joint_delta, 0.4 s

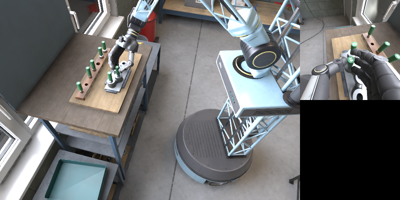R joints 4 43 -32 114 -95 -70 122, 698 -123 970, 44 61 -66, 81 -58 0, 18, tips 0 -19 175, 30 15 176, 0 22 178, -30 14 177. Torso joints 536. Base. Camera 591 679 1771, -5 -59 -81, -100 6 2

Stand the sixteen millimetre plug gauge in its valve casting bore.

R498482492492481494524505t500496500i500504500m500504500r500504500
